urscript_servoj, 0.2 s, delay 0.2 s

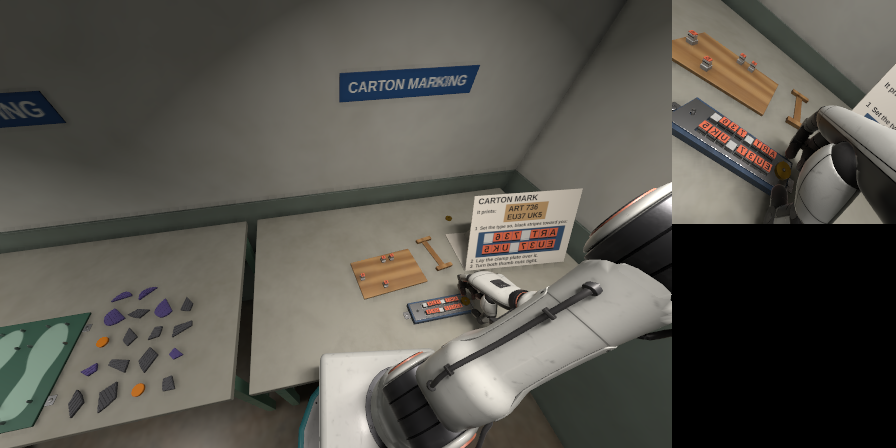R joints 67 23 132 61 45 -152, 342 -313 47, 2 -1 -100, 99 14 2, 27, tips 23 33 155, 24 100 156, 9 62 105, -14 57 94, -30 55 84. Torso joints 560. Base. Camera 20 151 826, 67 -3 -74, -5 -100 0
servoj([1.1718, 0.3960, 2.3107, 1.0687, 0.7806, -2.6478])
rq_move(204)
set_thumb([0.023, 0.033, 0.155])
set_index([0.024, 0.100, 0.156])
set_middle([0.009, 0.062, 0.105])
set_ring([-0.014, 0.057, 0.094])
set_little([-0.030, 0.055, 0.084])
set_torso([0.560])
set_base([0.000, 0.000, 0.0000])

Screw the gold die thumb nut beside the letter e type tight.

servoj([1.1484, 0.4823, 2.1784, 0.8501, 0.9115, -2.6792])
rq_move(214)
set_thumb([0.024, 0.038, 0.154])
set_index([0.024, 0.098, 0.156])
set_middle([0.009, 0.062, 0.103])
set_ring([-0.014, 0.057, 0.092])
set_little([-0.030, 0.056, 0.083])
set_base([0.000, 0.000, 0.0006])
